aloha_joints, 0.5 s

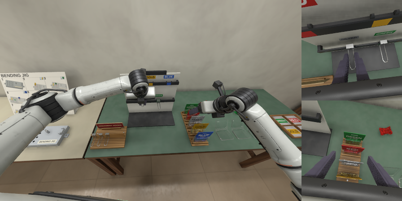R joints 33 37 -30 113 -143 92 29, 539 -225 911, 50 8 -86, 17 -99 0, 93. L joints 70 26 -75 98 -132 93 76, 559 107 925, 43 7 -90, 16 -99 0, 17. Torso joints 385. Base. Head 7 45. Camera 151 10 1357, 71 8 -70, 12 -99 0
[1.228, 0.448, -1.302, 1.714, -2.306, 1.621, 1.321, 0.13, 0.575, 0.644, -0.521, 1.977, -2.494, 1.605, 0.510, 0.73, 0.385, 0.000, 0.000, 0.000, 0.117, 0.779]

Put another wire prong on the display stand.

[1.218, 0.434, -1.321, 1.680, -2.329, 1.604, 1.311, 0.09, 0.574, 0.645, -0.521, 1.978, -2.493, 1.605, 0.510, 0.73, 0.385, 0.000, 0.000, 0.000, 0.116, 0.779]
